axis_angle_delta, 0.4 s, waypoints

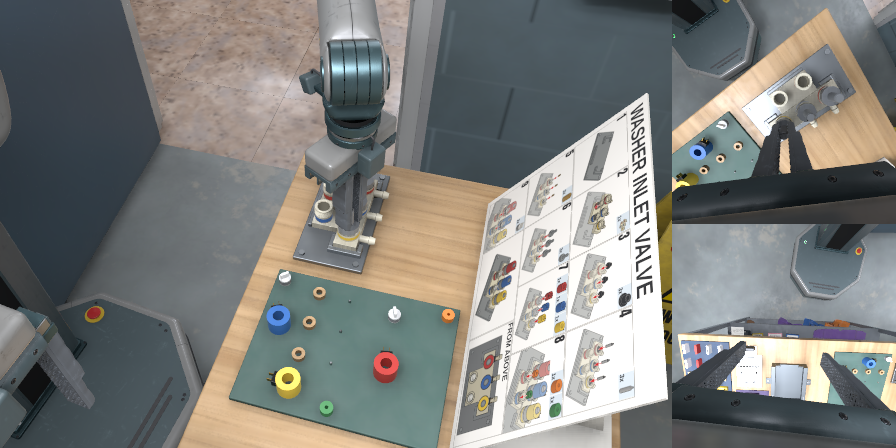R 475 -278 238, 0 0 -100, 0 100 0, 128. L 582 214 64, -1 0 -100, 37 93 0, 13. Camera 777 -346 776, -23 59 -78, 93 36 0

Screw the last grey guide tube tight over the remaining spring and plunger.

left position: 0.0 -0.1 -0.1; rotation: 0.00 0.00 -1.00 31.0; gripper: 0.0
